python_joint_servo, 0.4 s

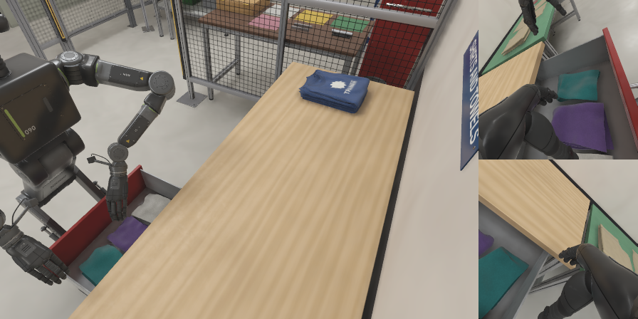R joints 43 82 -77 137 21 -57 76, 324 -293 882, 0 0 -100, 100 1 0, 96, tips 15 -12 123, 21 106 124, 4 106 125, -13 107 122, -28 103 103. L joints 79 29 -123 119 24 -37 61, 294 -1 815, -2 0 -100, -44 90 1, 96, tips 15 12 123, 21 -106 124, 4 -107 125, -12 -107 121, -28 -105 102. Torso joints 347. Base. Camera 1028 -361 1761, -33 61 -72, 88 47 0
right.servo_j([0.745, 1.427, -1.349, 2.393, 0.371, -1.000, 1.320])
right.gripper.move(0.096)
right.move_thumb(0.015, -0.012, 0.123)
right.move_index(0.021, 0.106, 0.124)
right.move_middle(0.004, 0.106, 0.125)
right.move_ring(-0.013, 0.107, 0.122)
right.move_little(-0.028, 0.103, 0.103)
left.servo_j([1.372, 0.497, -2.147, 2.076, 0.422, -0.652, 1.067])
left.gripper.move(0.096)
left.move_thumb(0.015, 0.012, 0.123)
left.move_index(0.021, -0.106, 0.124)
left.move_middle(0.004, -0.107, 0.125)
left.move_ring(-0.012, -0.107, 0.121)
left.move_little(-0.028, -0.105, 0.102)
torso.move(0.347)
base.move(0.000, 0.000, 0.000)

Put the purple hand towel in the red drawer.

right.servo_j([0.748, 1.428, -1.347, 2.396, 0.375, -1.002, 1.319])
right.move_index(0.021, 0.107, 0.124)
right.move_little(-0.028, 0.104, 0.102)
left.servo_j([1.377, 0.389, -2.264, 1.933, 0.446, -0.420, 0.927])
left.move_thumb(0.015, 0.013, 0.123)
left.move_index(0.021, -0.105, 0.124)
torso.move(0.346)
